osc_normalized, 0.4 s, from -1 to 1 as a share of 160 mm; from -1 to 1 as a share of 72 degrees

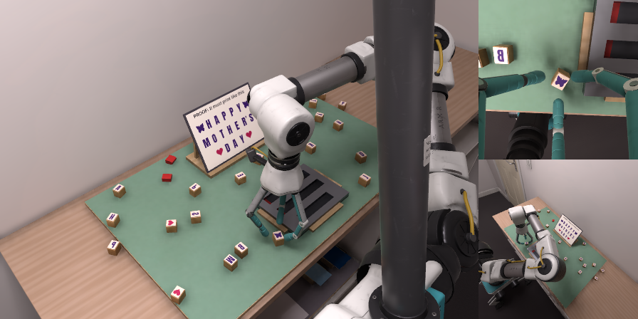R 384 -106 59, 0 0 -100, -45 -89 0, 39, tips 0 -26 199, 22 13 200, -22 13 200. Base. Camera 11 351 780, 55 -51 -66, -68 -73 0

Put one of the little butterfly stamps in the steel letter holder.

[-0.001, -0.004, -0.137, 0.000, 0.000, 0.000, 0.55, 0.000, 0.000, 0.000, 0.000, 0.000, 0.000, 0.000, 0.000, 0.000, 0.000, 0.000, 0.000]
